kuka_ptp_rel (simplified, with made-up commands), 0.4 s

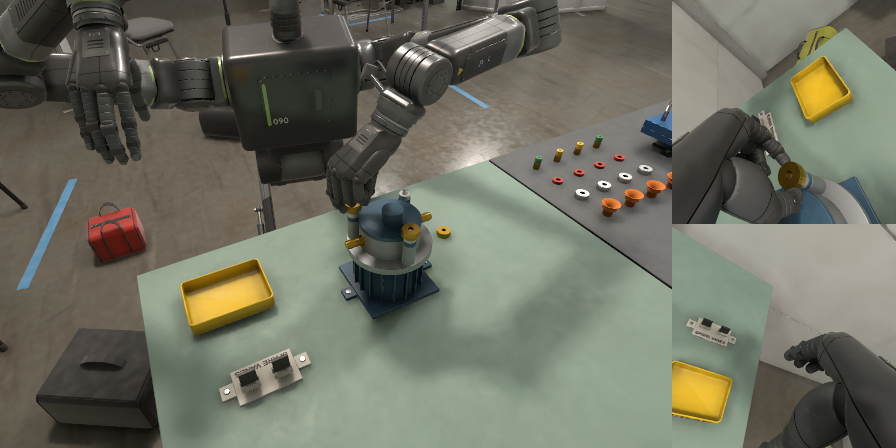R joints 135 58 -76 111 -86 102 -127, 436 -249 1129, 0 0 -100, 100 0 0, 96, tips 15 -12 123, 21 106 124, 4 106 125, -13 107 122, -28 104 102. L joints -50 141 75 103 120 -53 -12, 481 53 981, 0 0 -100, -33 94 1, 12, tips 14 -27 124, 16 -66 125, 7 -44 72, -10 -41 64, -22 -39 58. Torso joints 175. Base. Camera 1037 -51 1417, -76 10 -65, 17 98 -5

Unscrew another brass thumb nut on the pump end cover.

R: PTP_REL {A1 0.27, A2 -0.18, A3 0.12, A4 -0.32, A5 0.09, A6 0.23, A7 -0.11}
L: PTP_REL {A1 12.62, A2 5.55, A3 -10.12, A4 9.41, A5 -22.63, A6 0.58, A7 56.42}
L: GRIP(0.0)
L: SET_thumb({thumb_x 0.3, thumb_y -1.3, thumb_z -0.4})
L: SET_index({index_x 0.3, index_y 1.0, index_z -0.1})
L: SET_middle({middle_x 0.1, middle_y -0.2, middle_z -4.5})
L: SET_ring({ring_x 0.1, ring_y 0.1, ring_z -4.3})
L: SET_little({little_x 0.8, little_y -0.7, little_z -3.6})
SET_torso({t1 -1.8})
